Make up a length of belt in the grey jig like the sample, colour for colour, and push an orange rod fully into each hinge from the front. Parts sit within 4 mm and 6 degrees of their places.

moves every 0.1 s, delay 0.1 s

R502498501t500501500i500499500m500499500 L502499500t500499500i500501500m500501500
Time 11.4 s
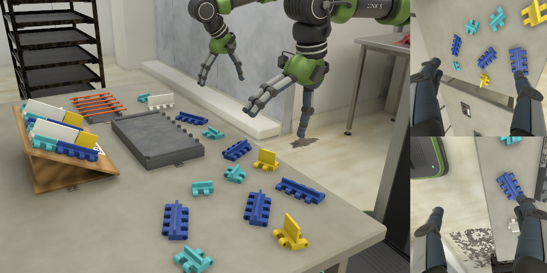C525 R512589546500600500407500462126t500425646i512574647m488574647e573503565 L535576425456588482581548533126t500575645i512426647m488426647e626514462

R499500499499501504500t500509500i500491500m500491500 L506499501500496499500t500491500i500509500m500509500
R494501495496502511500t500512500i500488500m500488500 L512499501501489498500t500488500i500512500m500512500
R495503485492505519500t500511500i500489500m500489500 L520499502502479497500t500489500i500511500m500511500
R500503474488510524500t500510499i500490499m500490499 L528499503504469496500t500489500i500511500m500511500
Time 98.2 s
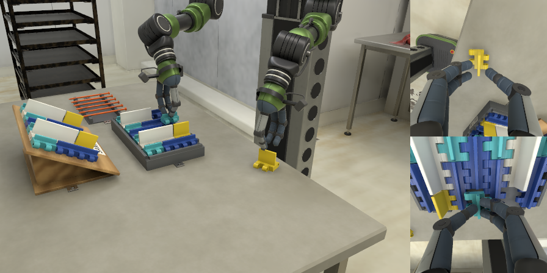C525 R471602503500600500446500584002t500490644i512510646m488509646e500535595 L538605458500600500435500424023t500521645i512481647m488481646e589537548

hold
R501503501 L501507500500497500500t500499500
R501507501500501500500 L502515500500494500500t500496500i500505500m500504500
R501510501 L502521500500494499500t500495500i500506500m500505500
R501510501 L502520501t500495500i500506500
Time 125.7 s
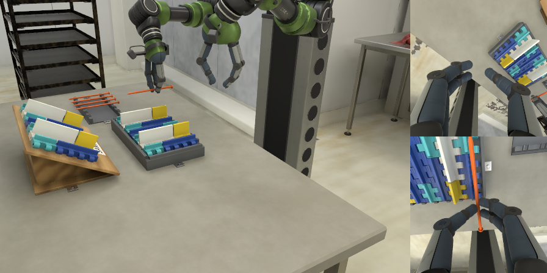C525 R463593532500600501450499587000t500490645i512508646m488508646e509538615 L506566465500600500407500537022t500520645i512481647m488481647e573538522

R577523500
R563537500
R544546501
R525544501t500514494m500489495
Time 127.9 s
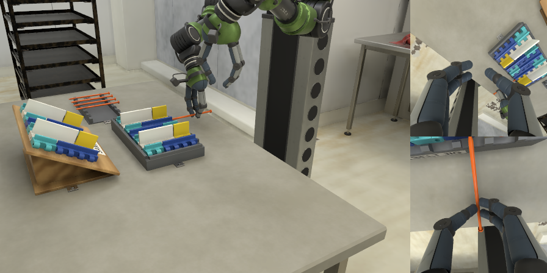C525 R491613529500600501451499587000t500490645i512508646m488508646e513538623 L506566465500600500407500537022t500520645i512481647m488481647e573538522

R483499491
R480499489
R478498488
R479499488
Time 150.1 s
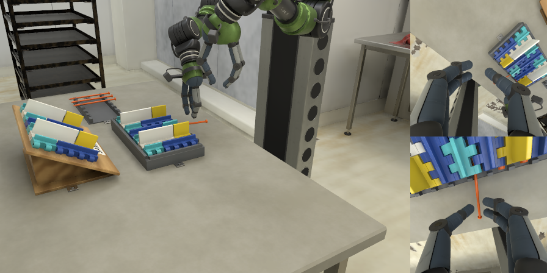C525 R488606513500600500466500594015t500483645i512516646m488516647e509538611 L506566465500600501407500537022t500520645i512481647m488481647e573538522

hold
R501500501
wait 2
R514500504500497500500t500497500i500503500m500503500
R528499506500494500500
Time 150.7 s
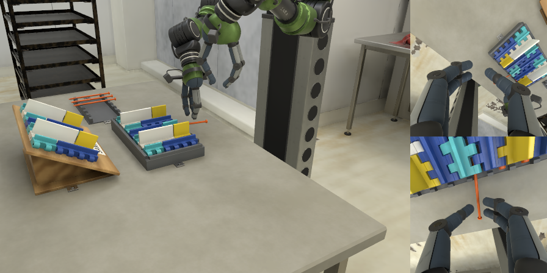C525 R488606513500600500466500594016t500483645i512516646m488516647e509538611 L506566465500600501407500537022t500520645i512481647m488481647e573538522

R544499509500489500500
R551500509500487500500
R545505508500488500500
R533510506
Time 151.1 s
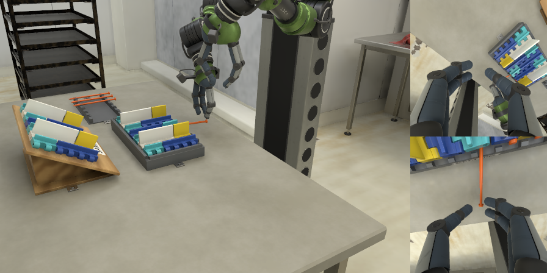C525 R500606515499600500457500590021t500480645i512519646m488518647e510538615 L506566465500600501407500537022t500520645i512481647m488481647e573538522

R516515503500496499500
R504517500
R495512498
R490506496
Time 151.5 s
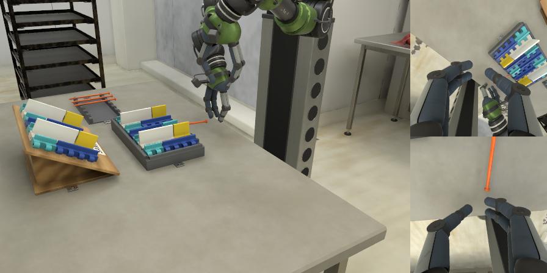C525 R507611516500600500451500587021t500480645i512519646m488519647e511538615 L506566465500600501407500537022t500520645i512481647m488481647e573538522

R485501495
R481499495
R474499493
R469499492
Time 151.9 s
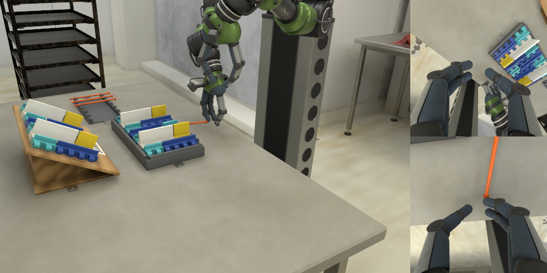C525 R504612515500600500451500587021t500480645i512517646m488519647e510538613 L507566465500600500407500537022t500520645i512481647m488481647e573538522

R468499492
R468499493i500501501
R469497492
R470497492i500501501
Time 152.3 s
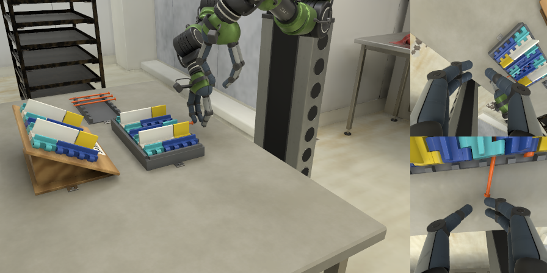C525 R493612512500600500451500587021t500480645i512518646m488519647e508538608 L506566465500600501407500537022t500520645i512481647m488481647e573538522

R468496488i500505502
R471498489i500506501
R479500492i500502500
R485500494
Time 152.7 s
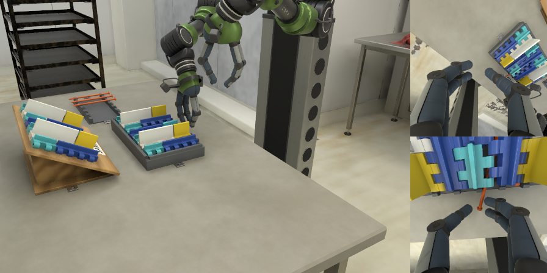C525 R484611509500600500451500587022t500480645i512519647m488519647e505537603 L507566465500600500407500537022t500520645i512481647m488481647e573538522

R492498496
Ri500499500
hold
hold
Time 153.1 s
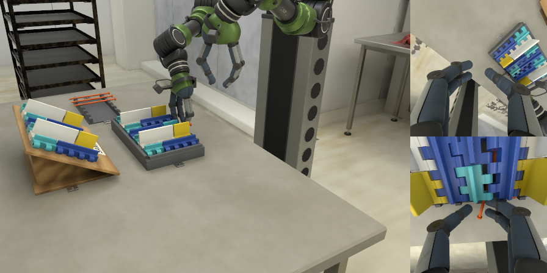C525 R481611507500600500451500587022t500480645i512520647m488519647e504537600 L506566465500600500407500537022t500520645i512481647m488481647e573538522

hold
Ri500499499
hold
hold
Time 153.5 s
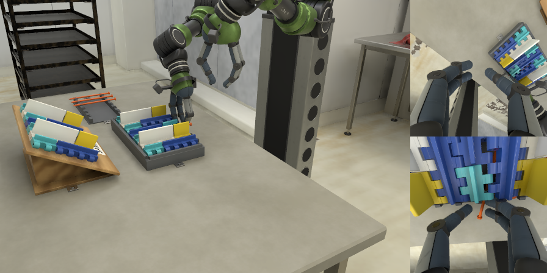C525 R481612507500600501451500587022t500480645i512519647m488519647e504537600 L506566465500600501407500537022t500520645i512481647m488481647e573538522

R503499502
R507497504
R508488504
R508477503
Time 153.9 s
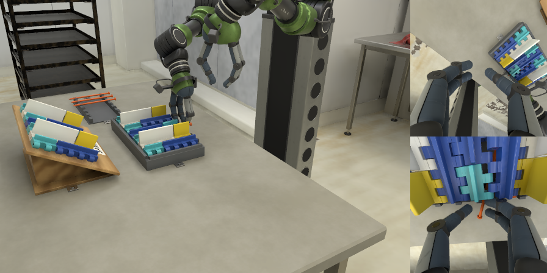C525 R481611507500600500451500587022t500480645i512519646m488519647e504537601 L506566465500600501407500537022t500520645i512481647m488481647e573538522

R512462499
R520453496
R536458490
R551469485
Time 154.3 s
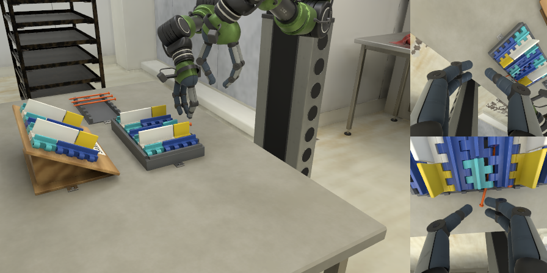C525 R485601507500600500451500587022t500480645i512519646m488519647e506537603 L506566465500600501407500537022t500520645i512481647m488481647e573538522

R558484481
R558492481
R548497485
R535499490
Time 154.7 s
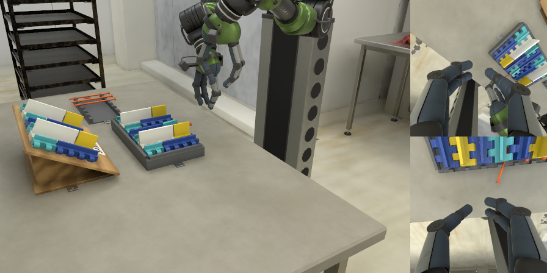C525 R502594501500600500451499587022t500480645i512519646m488519647e508537602 L506566465500600501407500537022t500520645i512481647m488481647e573538522

R521499494
hold
hold
hold
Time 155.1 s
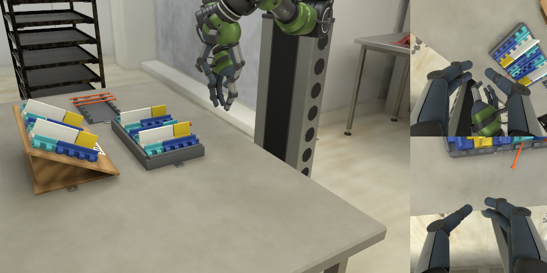C525 R511593498500600500451500587022t500480645i512519646m488519647e510537600 L506566465500600501407500537022t500520645i512481647m488481647e573538522

hold
R490500506499503500500t500502499m500499499
R478500511500507500500t500508497i500495498m500494498
R461500517500513500500t500502500i500499500m500499500
R449500521500517500500t500506498i500495499m500495499
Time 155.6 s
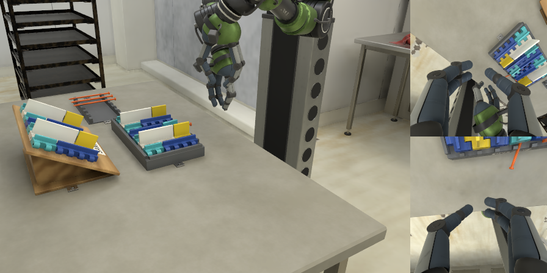C525 R507594500500600500455500589015t500484644i512517645m488516645e509537602 L506566465500600501407500537022t500520645i512481647m488481647e573538522

R441505525500519501500t500498501i500500501m500501501
R441513526500519501500t500502500i500498500m500498500
R452523521500513501500t500507497i500495498m500494498
R467531515t500500501i500499500m500499500
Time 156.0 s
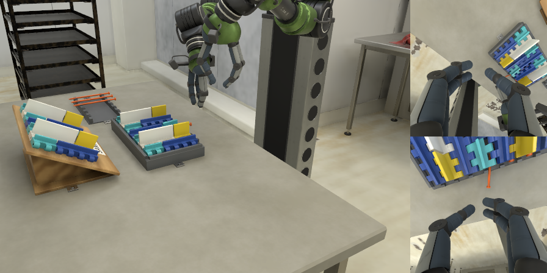C525 R491595506500600500472500596013t500485644i512516646m488515646e508538607 L506566465500600501407500537022t500520645i512481647m488481647e573538522

R482529508t500496502i500502501m500503501
R493522504
R498513502m500503501
R500507502
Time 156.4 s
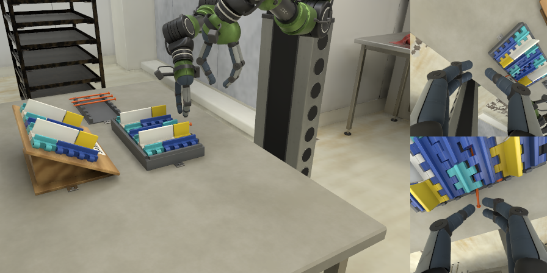C525 R482604510500600500477500597014t500484645i512515646m488515646e508538608 L506566465500600501407500537022t500520645i512481647m488481647e573538522

R500503501
hold
hold
hold
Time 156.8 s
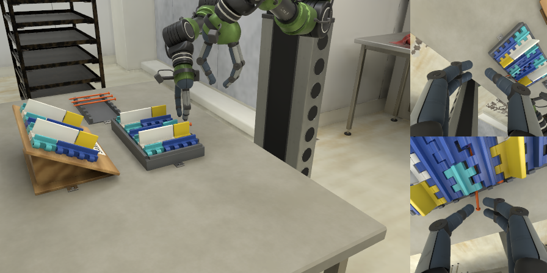C525 R482606510500600500477500597015t500483645i512516646m488516646e507538608 L506566465500600500407500537022t500520645i512481647m488481647e573538522

hold
R501507501500501500500
R502514501
R502519501
R501519501
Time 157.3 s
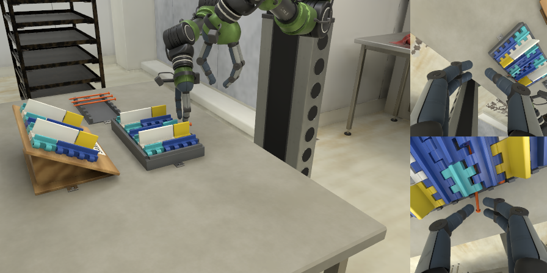C525 R482609510500600500478500598015t500483645i512516646m488516646e507538607 L506566465500600501407500537022t500520645i512481647m488481647e573538522

R500514501
R500509501
hold
hold
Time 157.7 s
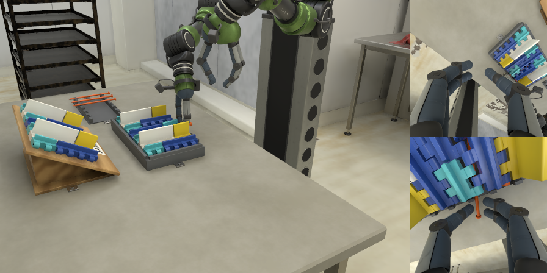C525 R482614510500600500478500598015t500483645i512516646m488516646e507538606 L506566465500600501407500537022t500520645i512481647m488481647e573538522

hold
Rt500504500i500497500m500496500
Rt500505500i500496500m500495500
Rt500505500
Rt500505500i500496500m500495500
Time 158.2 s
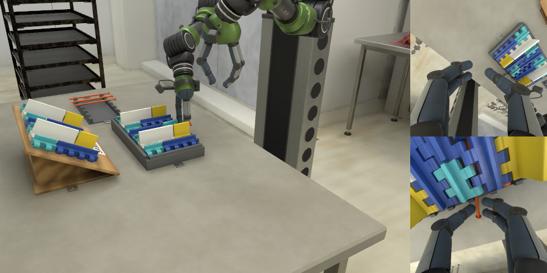C525 R482614510500600500478500598009t500487646i512513646m488512647e507538606 L506566465500600501407500537022t500520645i512481647m488481647e573538522

Rt500505500i500496500m500495500
Rt500505500i500496500m500495500
Rt500500499i500496501m500500499
Rt500504498i500499499m500497498
Rt500510496i500495498m500492497
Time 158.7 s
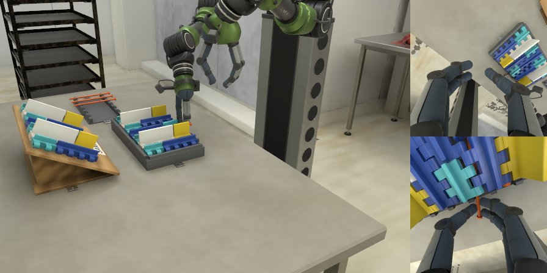C525 R482614510500600500478500598003t500489646i512510647m488510647e507538606 L506566465500600501407500537022t500520645i512481647m488481647e573538522

Rt500515493i500491495m500488495
Rt500516493i500489495m500487495
hold
Rt500514493
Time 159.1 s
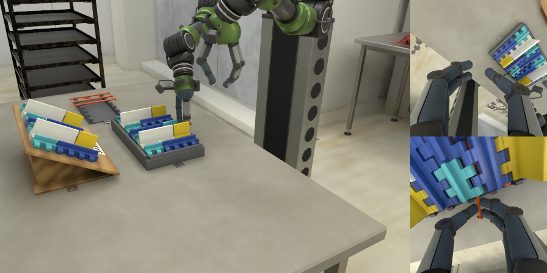C525 R482614510500600500478500598000t500492645i512509646m488510647e507538606 L506566465500600501407500537022t500520645i512481647m488481647e573538522

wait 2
R503499501
R506499502
R512499504
R518499506
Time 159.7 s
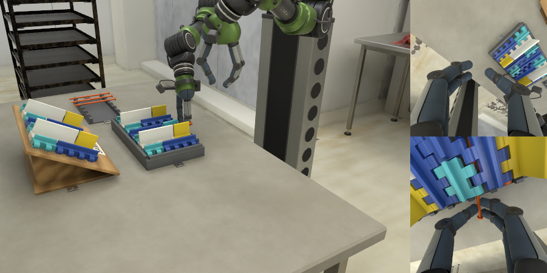C525 R483614510500600500478500598000t500492645i512509646m488510647e507538606 L506566465500600501407500537022t500520645i512481647m488481647e573538522

R525499507
R530499508
R533500509
R533500510
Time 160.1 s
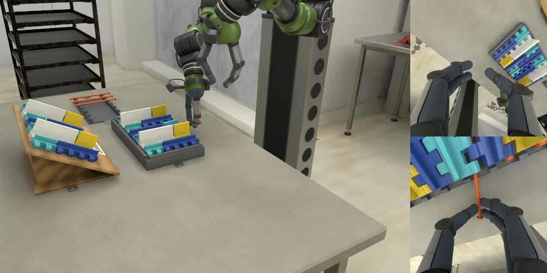C525 R491614512499600500478500598000t500492645i512509646m488509647e509538610 L506566465500600501407500537022t500520645i512481647m488481647e573538522

R533499510
R533499510500500499500
R534499509
R532500510
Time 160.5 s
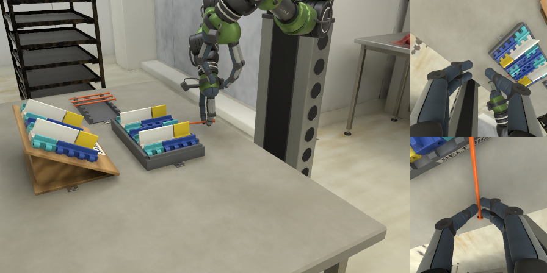C525 R502614515500600500478500598000t500492645i512509646m488509647e511538615 L506566465500600501407500537022t500520645i512481647m488481647e573538522

R526499514500496500500
R518498520500491500500
R507498527499484500500
R499497529499480500500t500513494i500488494
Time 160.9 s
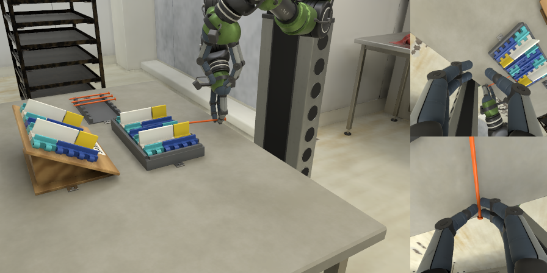C525 R510613521500600500470500596000t500492645i512509646m488509647e511538622 L506566465500600501407500537022t500520645i512481647m488481647e573538522

R495498526499482500500
R495498520500486500500
R497498512
R498499507
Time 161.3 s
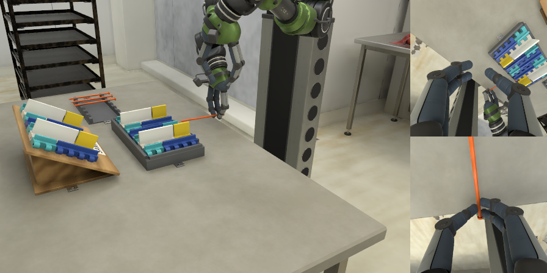C525 R509613527499600499455500589000t500492645i512509646m488509647e512538627 L506566465500600500407500537022t500520645i512481647m488481647e573538522

hold
R500499502500499500500
hold
hold
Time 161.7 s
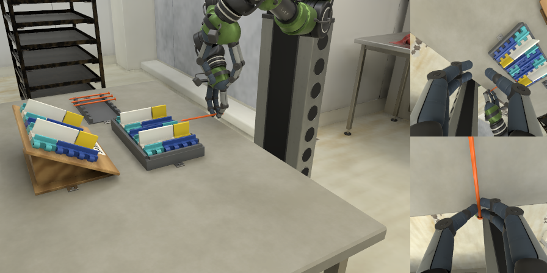C525 R508613528500600500453500588000t500492645i512509646m488509647e513538628 L506566465500600501407500537022t500520645i512481647m488481647e573538522

hold
L490499509499503500500t500496500i500505500m500504500
L479499517500507500500t500498499i500503499m500502499
L462499529500512500500t500494498i500506498m500505498
R500500501 L450499538500517500500t500499500i500502499m500501500
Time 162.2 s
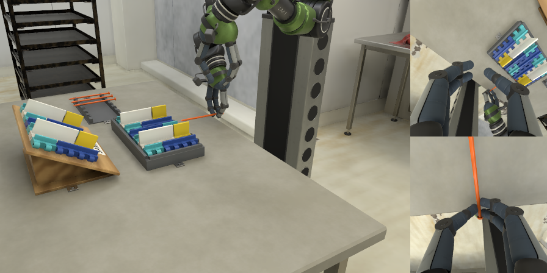C525 R508613529500600500453500588000t500492645i512509646m488509647e513538628 L504566467500600500408500540017t500518645i512484647m488483647e573538522

L440499545500521501500t500497500i500503500m500502500
L437500548500524501500t500495499i500504499m500504499
L435499549500525501500t500501500i500499500m500500501
L435499550500525500500t500498500i500502500m500502500
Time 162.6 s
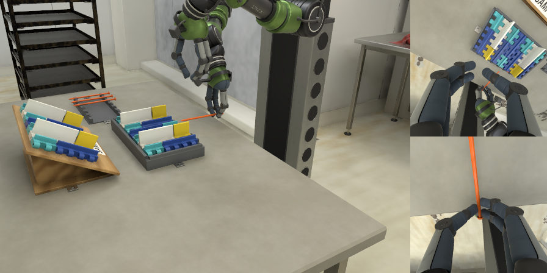C525 R508613529500600500453500588000t500492645i512509646m488509647e513538628 L486566480501600500419500559011t500514644i512487646m488486646e565536520

L435500550500524500500t500502501i500498501m500499501
L436503549501523501500
L439515547501520501500t500502501
L444529543501516501500
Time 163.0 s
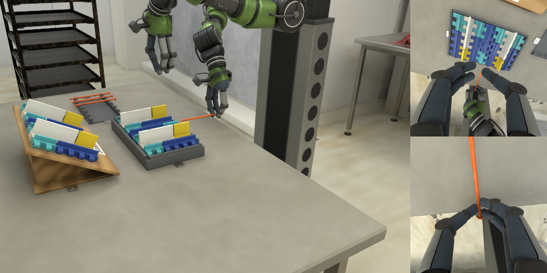C525 R508613529500600500453500588000t500492645i512509646m488509647e513538628 L462567498501600500441501581011t500515645i512487646m488486646e547531518

L456547535500510501500
L468559526500505501500
L481562515
Rt500512494m500486494 L491556508
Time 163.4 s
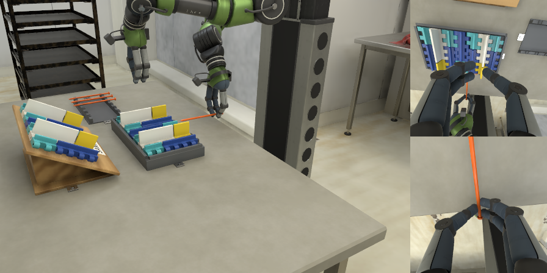C525 R508613529500600500453500588000t500492645i512509646m488509647e513538628 L448579508501600500450501587012t500515645i512486646m488486646e539527519

L497542503
L501528501
L501515500
L501507500
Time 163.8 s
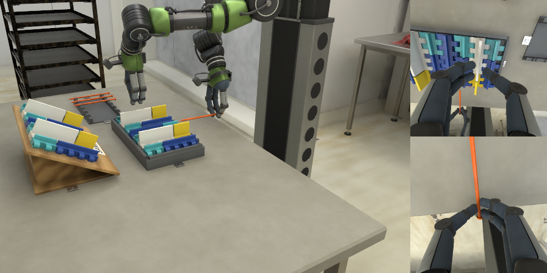C525 R508613529500600500453500588000t500491645i512509646m488508646e513538628 L445596510501600500451500587012t500515645i512486646m488486646e536526519

hold
hold
hold
L501507499
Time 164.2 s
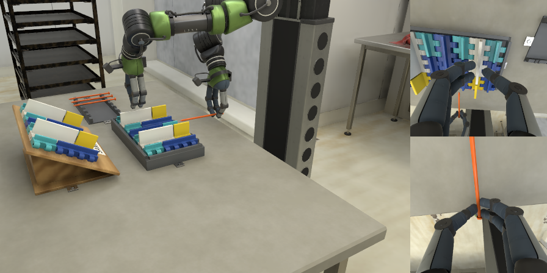C525 R508613529500600500453500588000t500491645i512509646m488508646e513538628 L445597510500600500450500587012t500515645i512486646m488486646e536526519

L500515498
L500521498
L500521499
L501515500
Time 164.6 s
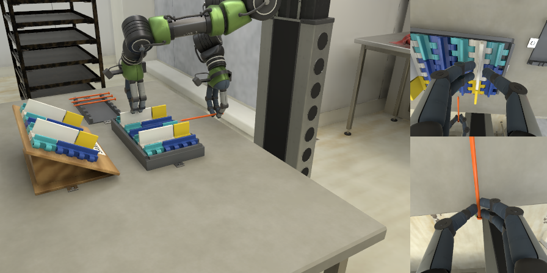C525 R508613529500600500453500588000t500491645i512509646m488508646e513538628 L445602510500600500451500587012t500515645i512486646m488486646e534525518

hold
hold
Lt500496500i500504500m500504500
Lt500495500m500505500
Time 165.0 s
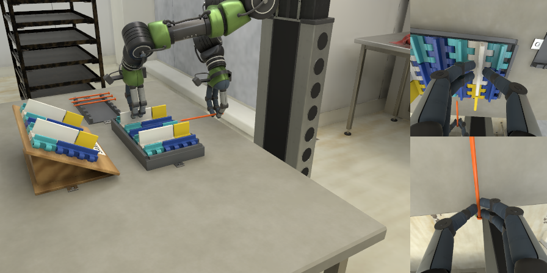C525 R508613529500600500453500588000t500491645i512509646m488508646e513538628 L445605510500600500451500587012t500515645i512486646m488486646e533524518

Lt500495500i500505500
Lt500495500i500505500m500505500
Lt500499500i500505500m500505500
Lt500498499i500501499m500501499
Lt500495497i500503498m500503498
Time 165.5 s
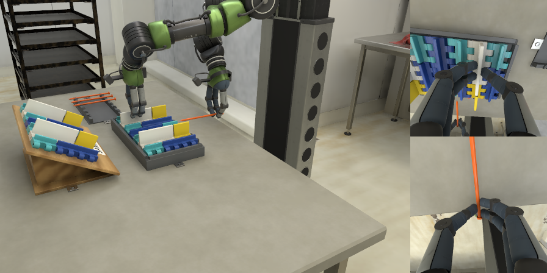C525 R508613529500600500453500588000t500491645i512509646m488508646e513538628 L445605510500600500450500587003t500511646i512491647m488491647e533524518

L501500501t500491495i500505497m500505497
Lt500491496
Li500506498m500506498
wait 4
L501499499
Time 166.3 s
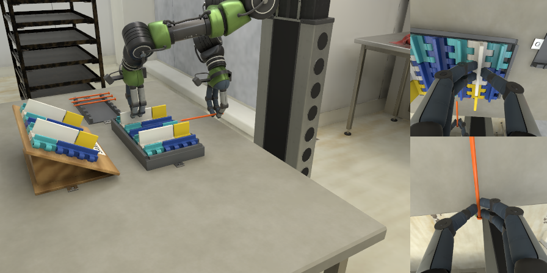C525 R508613529500600500453500588000t500491645i512509646m488508646e513538628 L445605510500600500450500587002t500510645i512491646m488491646e533524518

L502499498
hold
L502499498
L502499499
hold
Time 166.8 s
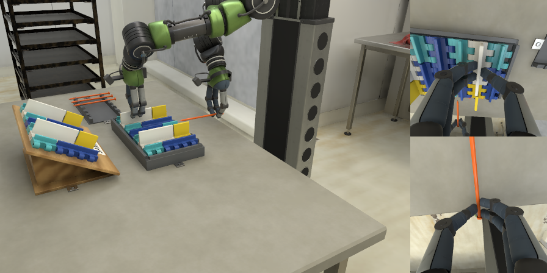C525 R508613529500600500453500588000t500491645i512509646m488508646e513538628 L445605509500600500451500587002t500510645i512491646m488491646e533524518

hold
hold
L501499500
L502499499
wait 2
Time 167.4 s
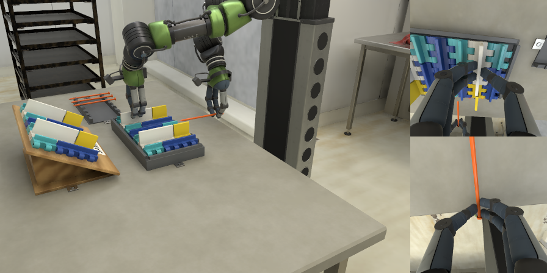C525 R508613529500600500453500588000t500491645i512509646m488508646e513538628 L445605509500600500450500587002t500510645i512491646m488491646e533524518

hold
Lt500495498i500505498m500505498
Lt500498499i500502499m500502499
L501498500t500501500i500499500m500499500
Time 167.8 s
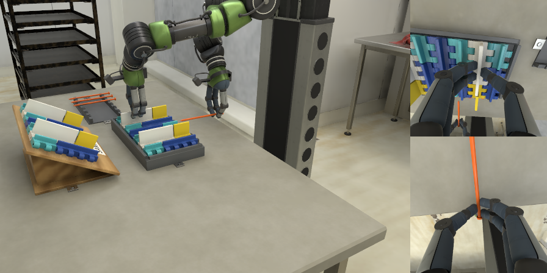C525 R508613529500600500453500588000t500491645i512509646m488508646e513538628 L445605509500600500450500587002t500510645i512491646m488491646e534524518

Lt500502500i500498500m500498500
Lt500503500i500496500m500496500
Lt500503500i500496500m500496500
hold
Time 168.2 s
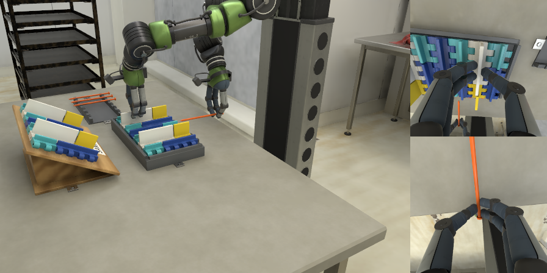C525 R508613529500600500453500588000t500491645i512509646m488508646e513538628 L445604508500600500450500587008t500513645i512488646m488489646e534524518

hold
Lt500501500i500498500m500498500
L501497501t500501500
L501495501t500503500i500497500m500497500
L501490501
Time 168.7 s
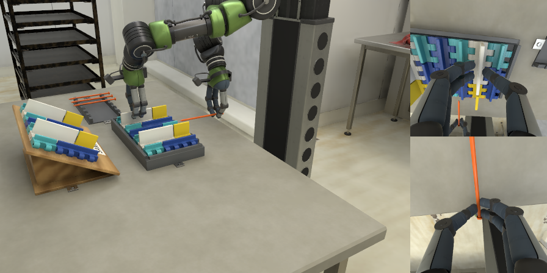C525 R508613529500600500453500588000t500491645i512509646m488508646e513538628 L445604508500600500450500587013t500515645i512485647m488485647e534524518

L501484501t500504500i500496500m500496500
L501476501
L502467500
L504453498
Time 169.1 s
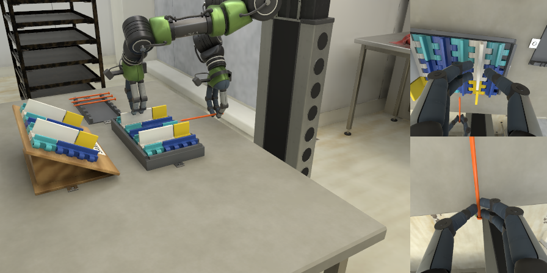C525 R508613529500600500453500588000t500491645i512509646m488508646e513538628 L445600509500600500450500587020t500519645i512482647m488482647e535525518

L508440495
L516433490500497500500
L526433483500494500500
L539444474500489500500
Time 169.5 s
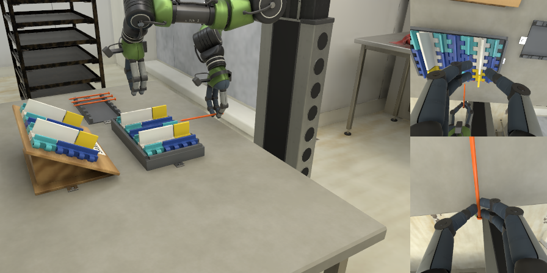C525 R508613529500600500453500588000t500491645i512509646m488508646e513538628 L447583507500600500450500587022t500520645i512481647m488481647e539527519

L550458466500485499500
L559475460500482499500
L563487456500480499500
L565496455500479499500
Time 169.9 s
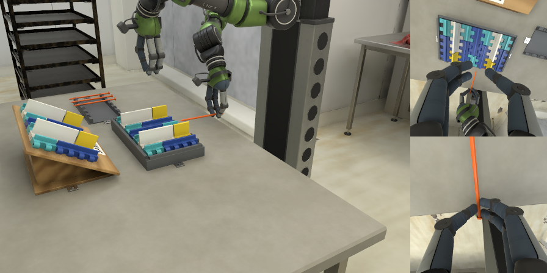C525 R508613529500600500453500588000t500491645i512509646m488508646e513538628 L461567497499600500438500578022t500520645i512481647m488481647e549532518

L565499455500478499500
L565500455500479499500
L565500455500481499500
L562500457499485500500
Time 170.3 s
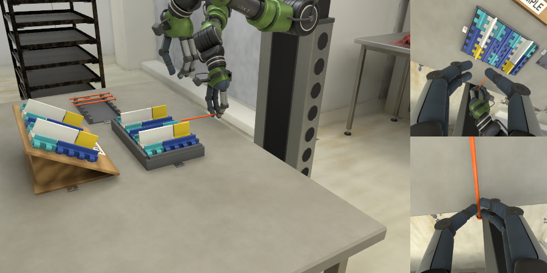C525 R508613529500600500453500588000t500491645i512509646m488508646e513538628 L482566482500600500421499561022t500520645i512481647m488481647e563536519

L558500460499488500500
L547500468
L534499477
L520499487500499499500
